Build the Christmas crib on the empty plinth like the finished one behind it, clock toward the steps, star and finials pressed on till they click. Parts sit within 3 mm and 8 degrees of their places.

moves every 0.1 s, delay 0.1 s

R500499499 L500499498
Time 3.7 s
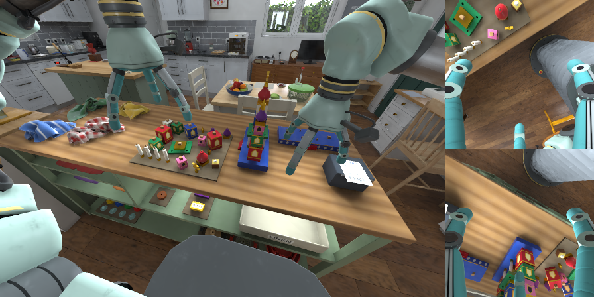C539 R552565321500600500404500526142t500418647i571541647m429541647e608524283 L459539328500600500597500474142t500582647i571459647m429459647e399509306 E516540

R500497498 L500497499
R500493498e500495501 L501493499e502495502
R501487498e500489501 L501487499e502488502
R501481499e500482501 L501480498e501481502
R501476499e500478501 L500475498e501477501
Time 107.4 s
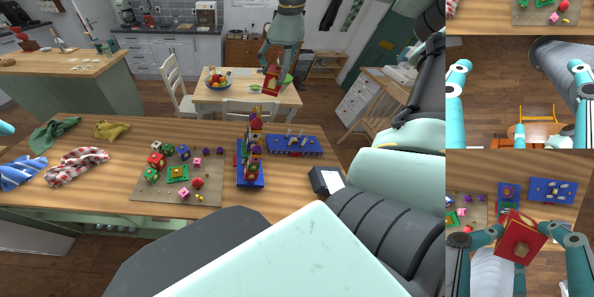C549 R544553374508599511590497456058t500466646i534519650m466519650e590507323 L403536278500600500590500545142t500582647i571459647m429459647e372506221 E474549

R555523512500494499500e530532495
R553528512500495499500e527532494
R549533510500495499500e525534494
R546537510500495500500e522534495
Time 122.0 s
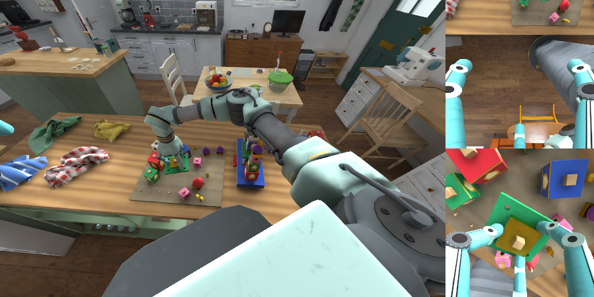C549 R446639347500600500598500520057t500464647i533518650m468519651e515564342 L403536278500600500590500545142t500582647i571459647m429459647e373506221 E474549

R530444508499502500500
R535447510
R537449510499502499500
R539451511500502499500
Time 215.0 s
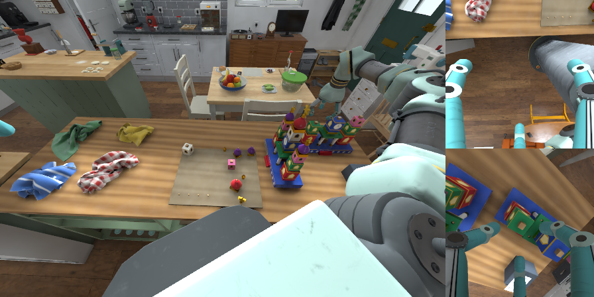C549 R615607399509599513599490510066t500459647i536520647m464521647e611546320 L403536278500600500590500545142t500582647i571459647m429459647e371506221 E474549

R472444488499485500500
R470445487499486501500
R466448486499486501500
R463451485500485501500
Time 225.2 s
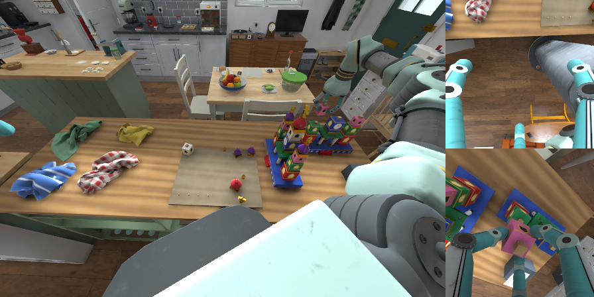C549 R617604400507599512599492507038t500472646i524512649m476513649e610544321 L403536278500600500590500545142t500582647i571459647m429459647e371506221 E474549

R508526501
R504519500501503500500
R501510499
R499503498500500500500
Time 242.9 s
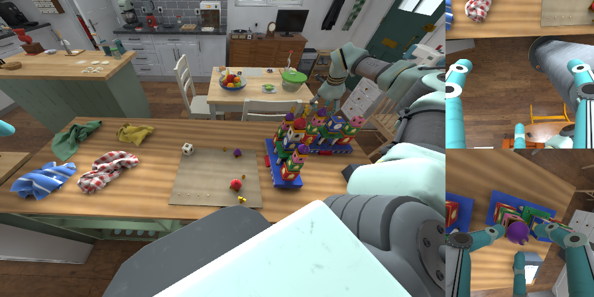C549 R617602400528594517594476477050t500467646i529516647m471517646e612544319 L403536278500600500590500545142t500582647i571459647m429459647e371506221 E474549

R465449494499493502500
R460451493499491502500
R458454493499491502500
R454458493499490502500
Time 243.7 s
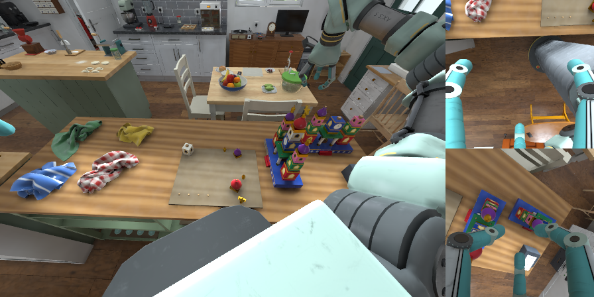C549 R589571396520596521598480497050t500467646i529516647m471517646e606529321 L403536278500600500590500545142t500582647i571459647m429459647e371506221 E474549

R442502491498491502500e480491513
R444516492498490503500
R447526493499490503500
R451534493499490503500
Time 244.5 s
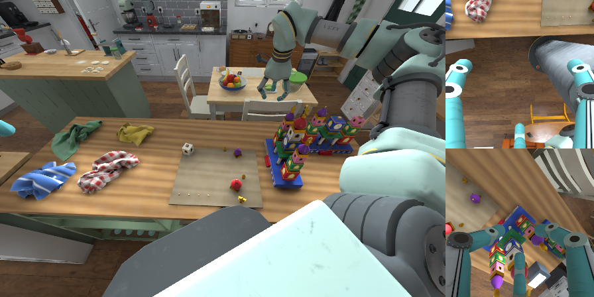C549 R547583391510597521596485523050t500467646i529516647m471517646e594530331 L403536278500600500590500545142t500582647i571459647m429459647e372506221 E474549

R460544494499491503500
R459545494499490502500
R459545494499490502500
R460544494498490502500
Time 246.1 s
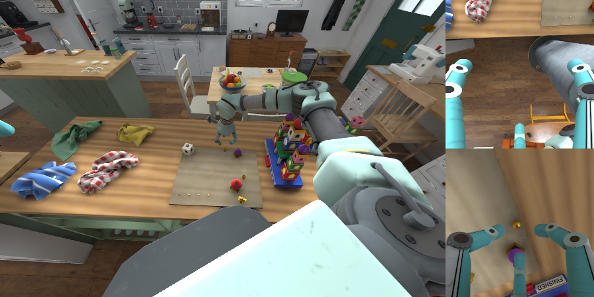C549 R501645385496599514579495561050t500467646i529516647m471517646e563562346 L403536278500600500590500545142t500582647i571459647m429459647e372506221 E474549

hold
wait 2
R502499499
hold
R502499499
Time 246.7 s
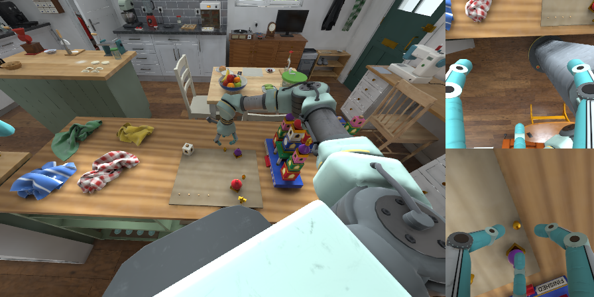C549 R501645385495599514579495561050t500467646i529516647m471517646e563562346 L403536278500600500590500545142t500582647i571459647m429459647e372506221 E474549

hold
hold
Rt500508500i495498500m507496500
Rt500509500m508495500
Rt500504500i495497500m504498500
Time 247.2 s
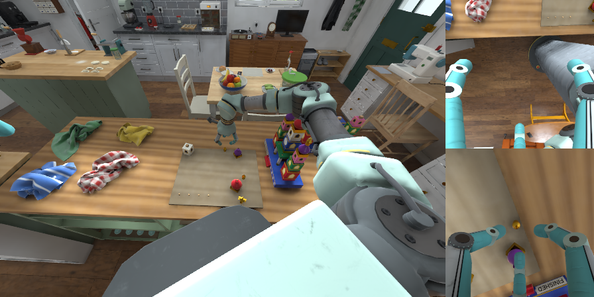C549 R501645385495599513579495561044t500471646i527516647m473515646e563562346 L403536278500600500590500545142t500582647i571459647m429459647e372506221 E474549

Rt500504500i495497500m504498500
Rt500503499i496497498m504498498
Rt500514495i484491492m517491492
Rt500503499i494497498m505497498
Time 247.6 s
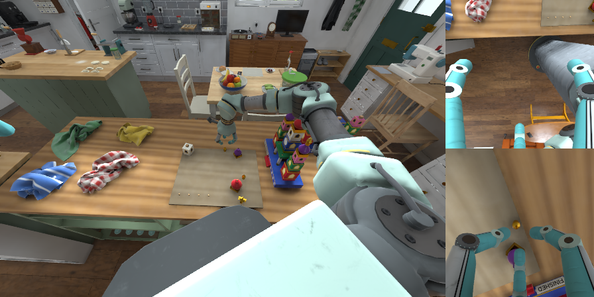C549 R502645385495599514579495561032t500476646i521512646m479512646e563562346 L403536278500600500590500545142t500582647i571459647m429459647e372506221 E474549

Rt500510496i485491494m514492494
Rt500493503i507504504m492504504
Rm492504504
hold
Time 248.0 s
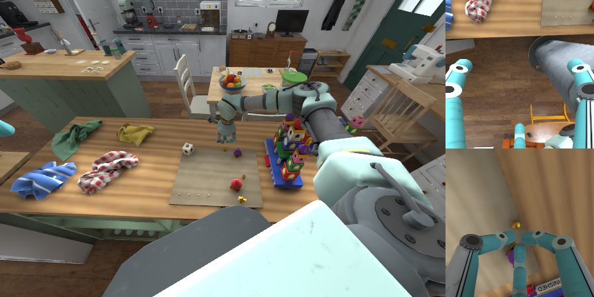C549 R501645385495599514579495561010t500484643i510506642m490506642e563562346 L403536278500600500590500545142t500582647i571459647m429459647e372506221 E474549

Ri505503502
hold
hold
R501511499
R501524499
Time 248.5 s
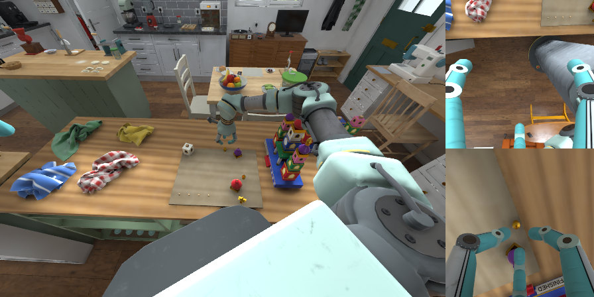C549 R501645385495599514579495561031t500476646i520512646m480511646e563562346 L403536278500600500590500545142t500582647i571459647m429459647e372506221 E474549

R501532499500499500500
R500530499
R500525499
R500519499
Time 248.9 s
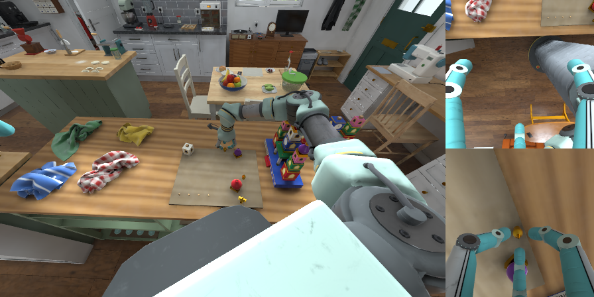C549 R502656385495599513578495562031t500476646i520512646m480511646e561568346 L403536278500600500590500545142t500582647i571459647m429459647e372506221 E474549

R501510499
hold
hold
hold
Rt500505500i496498500m504498500
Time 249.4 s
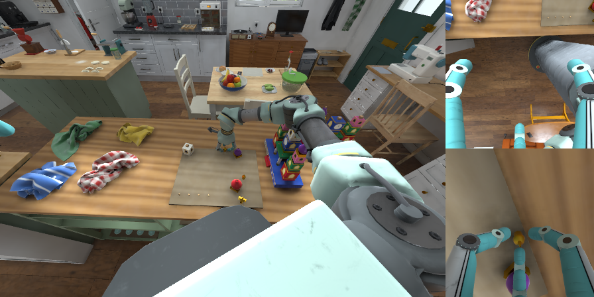C549 R501660385495599513578495562031t500476646i520512646m480511646e560571345 L403536278500600500590500545142t500582647i571459647m429459647e372506221 E474549

hold
Ri496498500
Rt500505500i496497500m504498500
Rt500505500i496498500m504498500
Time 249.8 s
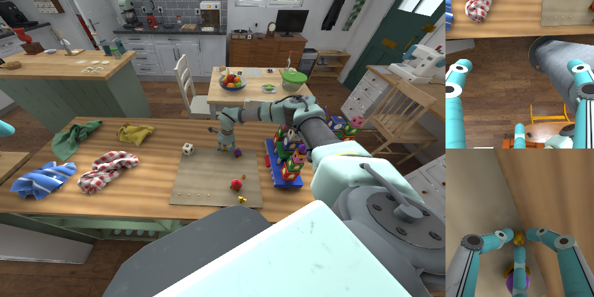C549 R501660385495599513578495562022t500481646i517510646m483510646e560571345 L403536278500600500590500545142t500582647i571459647m429459647e372506221 E474549

Ri496497500m504498500
Rt500505500i496498500m504498500
Rt500505500i496497500m504497500
Rt500508496i490494494m510494494
Rt500523485i470483476m529483477
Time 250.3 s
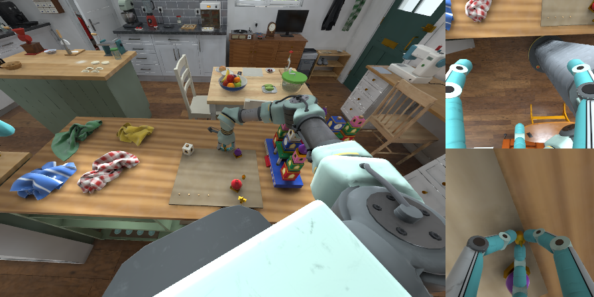C549 R501660385495599513578495562014t500486647i513508647m486508647e560571345 L403536278500600500590500545142t500582647i571459647m429459647e372506221 E474549

Rt500535470i458476453m541476454
Rt500538467i457475448m543475449
Ri458475449
Rt500535471m542476451
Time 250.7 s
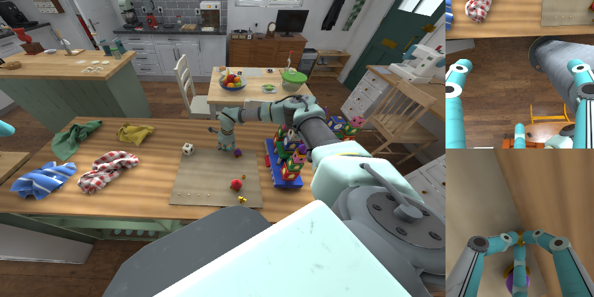C549 R502660385495599513578495562008t500489645i511507645m489507645e560571345 L403536278500600500590500545142t500582647i571459647m429459647e372506221 E474549

hold
hold
R501484499
R503468499500502499500
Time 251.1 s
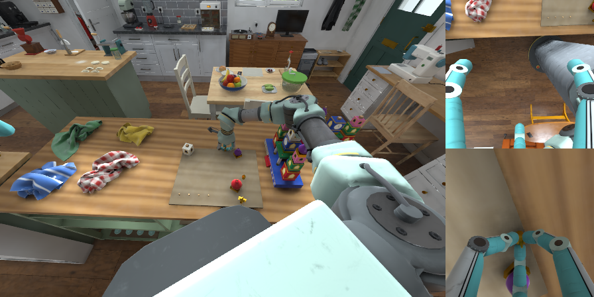C549 R502660385495599513578495562008t500490644i511507645m489507645e560571345 L403536278500600500590500545142t500582647i571459647m429459647e372506221 E474549

R506451500500505499500
R510444500499507499500
R516440501499508500500
R521441501499509500500
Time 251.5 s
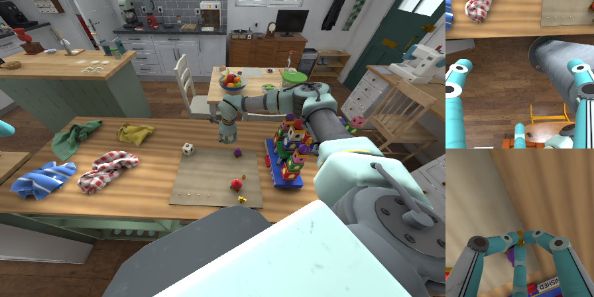C549 R504643386497599513582495557008t500490644i511507645m489507645e564562346 L403536278500600500590500545142t500582647i571459647m429459647e372506221 E474549

R527443502500509500500
R531446503500509499500
R536449503499509499500
R540451503499509499500
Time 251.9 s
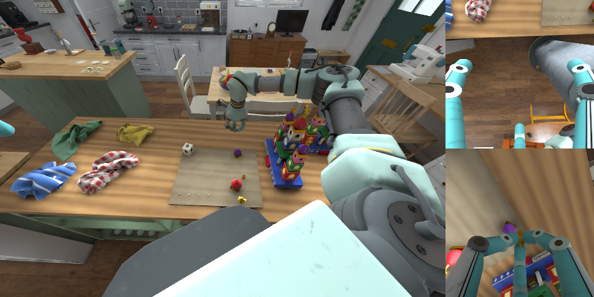C549 R514622387499599514588495547008t500490644i511507645m489507645e573550344 L403536278500600500590500545142t500582647i571459647m429459647e372506221 E474549

R542452504499509500500
R542453504500509499500
R542453504499509499500
R542454504499509499500
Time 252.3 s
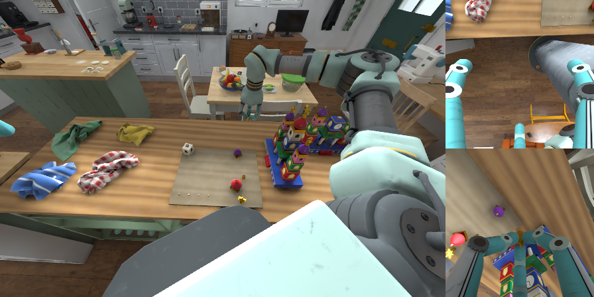C549 R529605389501599513593495536008t500490644i511507645m489507645e584541339 L403536278500600500590500545142t500582647i571459647m429459647e372506221 E474549

R542454504499509499500
R542454504500509499500
R543453504500508499500
R543454504500508499500
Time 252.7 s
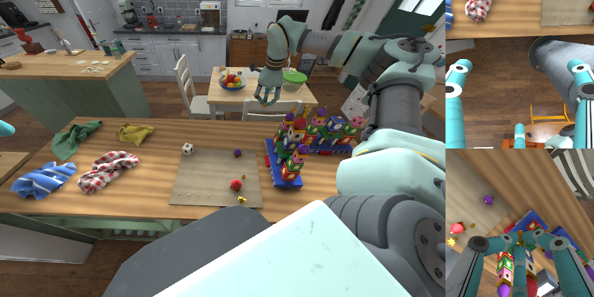C549 R545588391503599512597494526008t500490644i511507645m489507645e592534334 L403536278500600500590500545142t500582647i571459647m429459647e372506221 E474549

R544455504499509500500
R546458504499509500500
R549463505500509499500t500534472m543476450
R552470505500509499500
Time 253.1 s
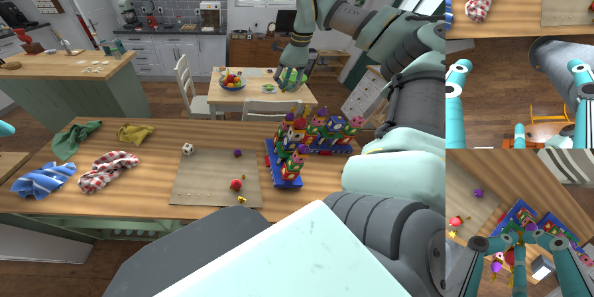C549 R562572393504599510599495515008t500490644i511507645m489507645e597527329 L403536278500600500590500545142t500582647i571459647m429459647e372506221 E474549

R556485506500509499500
R558501506499509499500
R558516506499509499500
R555524505500509499500
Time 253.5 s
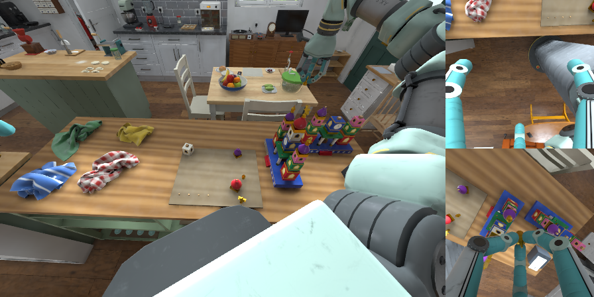C549 R580568396505599509600494505008t500490644i511507645m489507645e600525325 L403536278500600500590500545142t500582647i571459647m429459647e372506222 E474549

R553530505500509499500
R551532504500509499500
R547532504500509499500
R542530503500508499500
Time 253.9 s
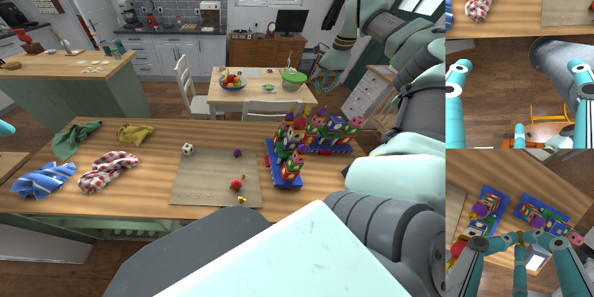C549 R603580399507599508599494491008t500490644i511507645m489507645e603532324 L403536278500600500590500545142t500582647i571459647m429459647e371506221 E474549

R535526503500507499500
R528523502500507500500
R520519501
R513515499
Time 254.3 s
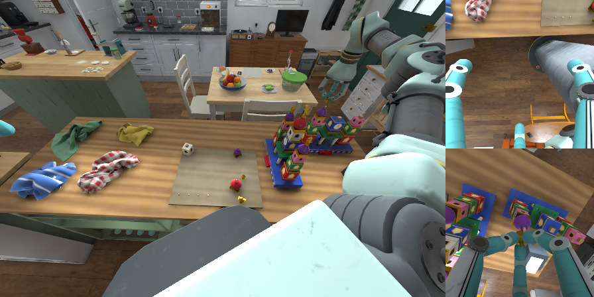C549 R616591401508600506598494482008t500490644i511507645m489507645e603537327 L403536278500600500590500545142t500582647i571459647m429459647e371506221 E474549

R506508498
R502502498
hold
Ri458475448m542477450
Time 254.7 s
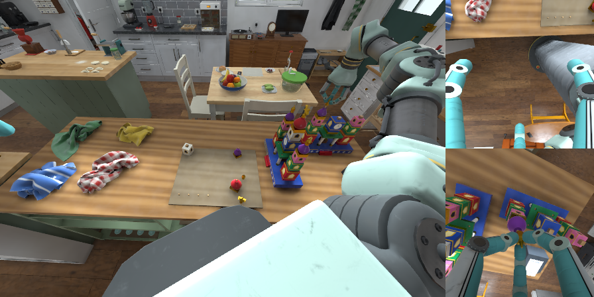C549 R619594401508600506598494481008t500490644i511507645m489507645e602539327 L403536278500600500590500545142t500582647i571459647m429459647e371506221 E474549

hold
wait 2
R499498497
R498498496
hold
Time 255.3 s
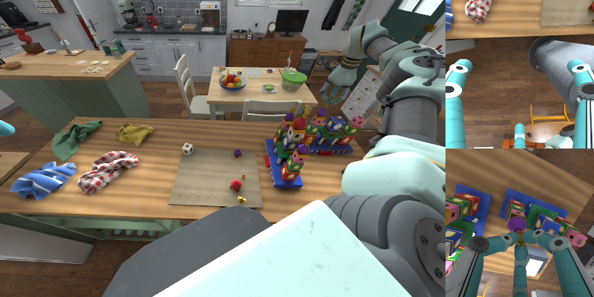C549 R619594401508599506598494482008t500490644i511507645m489507645e602539327 L403536278500600500590500545142t500582647i571459647m429459647e371506221 E474549

hold
hold
R499500498
R499502497501500500500
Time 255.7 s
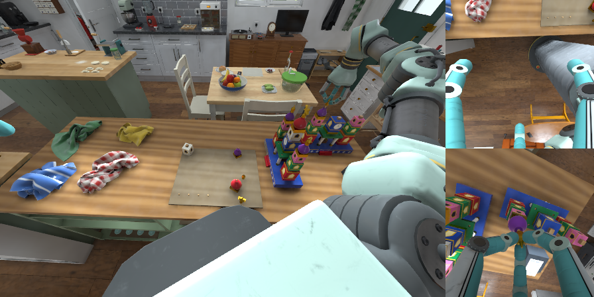C549 R618594401508599506598494481008t500490644i511507645m489507645e603539327 L403536278500600500590500545142t500582647i571459647m429459647e371506221 E474549

R499503497
R499503497
R500503498
R500504498
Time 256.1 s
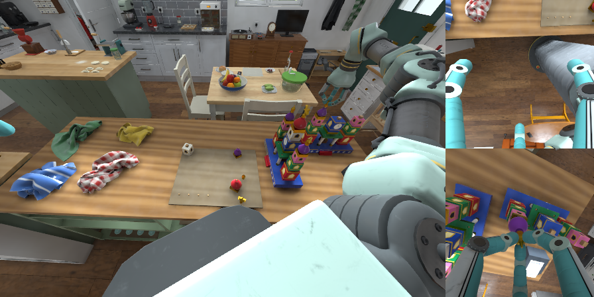C549 R618596401508599507598494481008t500490644i511507645m489507645e604540326 L403536278500600500590500545142t500582647i571459647m429459647e371506221 E474549

R499504498
R499503497
hold
hold
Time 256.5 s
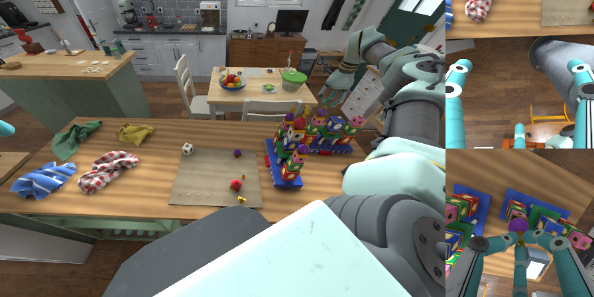C549 R618598401508599507598494481008t500490644i511507645m489507645e604541326 L403536278500600500590500545142t500582647i571459647m429459647e371506221 E474549

hold
Rt500533473i457475447
hold
R499500498
R499502498
R499505498
R500508498
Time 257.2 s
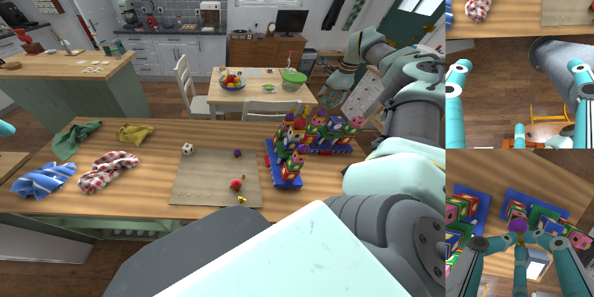C549 R618598401508599507598494481008t500490644i511507645m489507645e605541326 L403536278500600500590500545142t500582647i571459647m429459647e372506222 E474549

R501510498
R501511499
R502513499t500535470i458475450m541475451
hold
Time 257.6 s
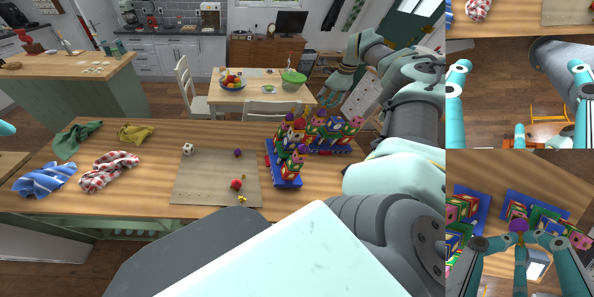C549 R618598402508599508598494481008t500490644i511507645m489507645e605542328 L403536278500600500590500545142t500582647i571459647m429459647e372506223 E474549

R503512499
R503508498
R502504498
R502501498
R502498498
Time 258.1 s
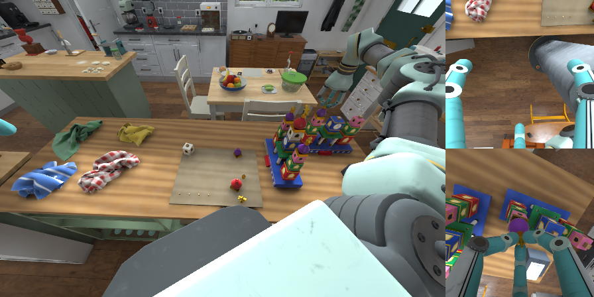C549 R618598402508599508598493481008t500490644i511507645m489507645e605542327 L403536278500600500590500545142t500582647i571459647m429459647e372506223 E474549

R501495498
R500494497
R499493497
hold
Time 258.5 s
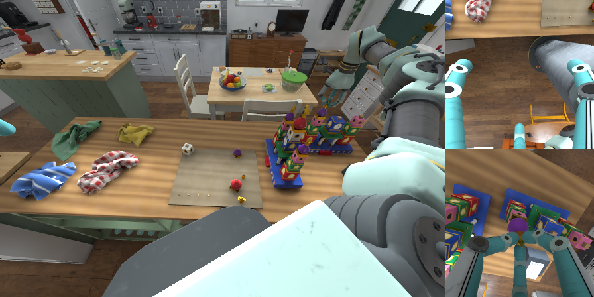C549 R618597401508599507598494481008t500490644i511507645m489507645e604541326 L403536278500600500590500545142t500582647i571459647m429459647e371506221 E474549

hold
hold
hold
R500500498
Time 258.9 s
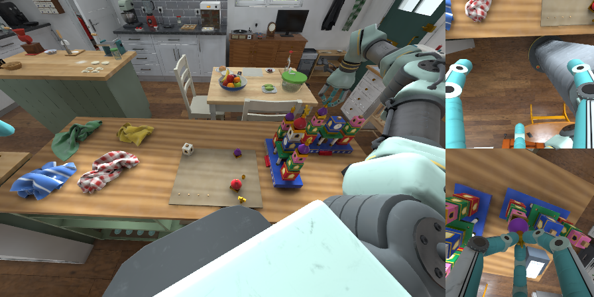C549 R618596401508599507598494481008t500490644i511507645m489507645e604541326 L403536278500600500590500545142t500582647i571459647m429459647e371506221 E474549

R500501498
R500502498
R499502498
hold
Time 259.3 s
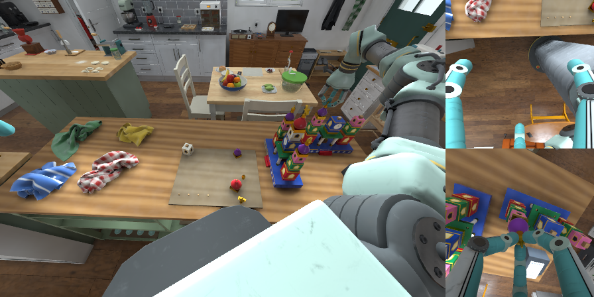C549 R618597401508599507598494481008t500490644i511507645m489507645e604541326 L403536278500600500590500545142t500582647i571459647m429459647e371506221 E474549

hold
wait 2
Rt500520487i473484480m526485480
Rt500500501i499500500m501500500
Rt500499500i501501500m499501500
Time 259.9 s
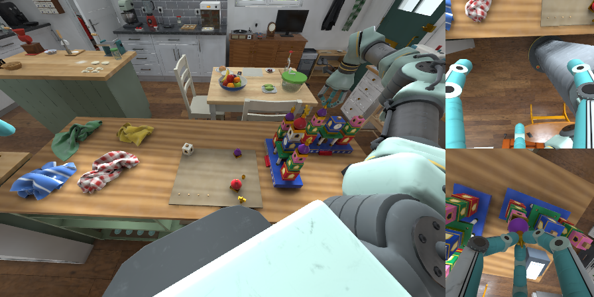C549 R618598401508599507598494481009t500489644i511507645m489507645e604541326 L403536278500600500590500545142t500582647i571459647m429459647e371506222 E474549

Rt500498500i502501500m498501500
Rt500497499i502501499m498501499
Rt500491500i507503500m493503500
Rt500479501i517509500m483509501
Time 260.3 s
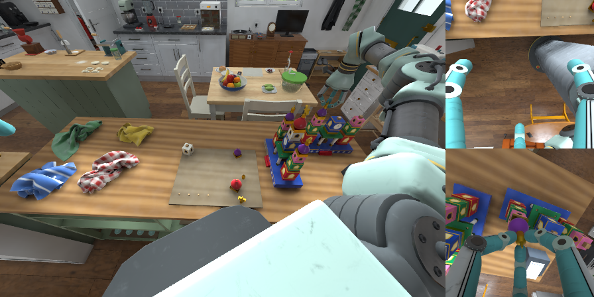C549 R618598401508599507598494481015t500486645i514509646m486509645e604541326 L403536278500600500590500545142t500582647i571459647m429459647e371506222 E474549

Rt500474502i522512501m477512501
R499498497t500481501i517509501m483509501
Rm491505500
Rt500497500i503502500
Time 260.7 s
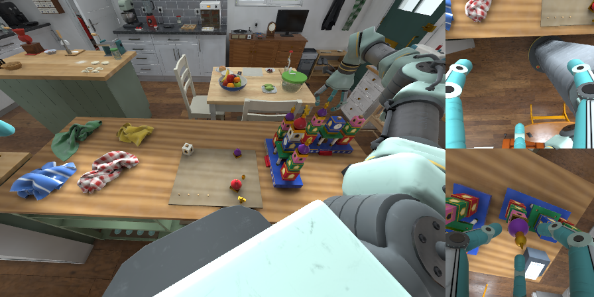C549 R618598401508599507598494481062t500461646i534520647m466520646e604542326 L403536278500600500590500545142t500582647i571459647m429459647e371506221 E474549

hold
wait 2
R497492498
R492481497
R482469496
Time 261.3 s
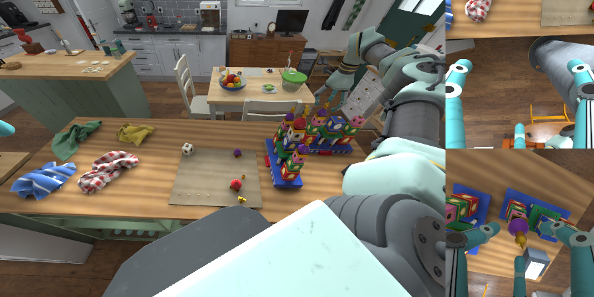C549 R618598401508599507598494481065t500459646i535521647m465520646e605541326 L403536278500600500590500545142t500582647i571459647m429459647e371506221 E474549

R470461494500501500500
R459458493500501501500
R452459493500501501500
R449462493500501501500
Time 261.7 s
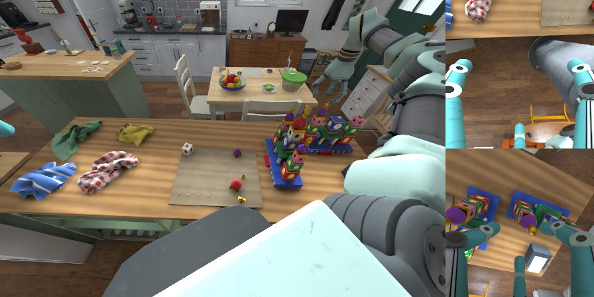C549 R611587400508599507598494481065t500459646i535521647m465520646e604536325 L403536278500600500590500545142t500582647i571459647m429459647e371506221 E474549

R447464493500502501500
R446467492500502502500
R444469492
R443478492500501502500
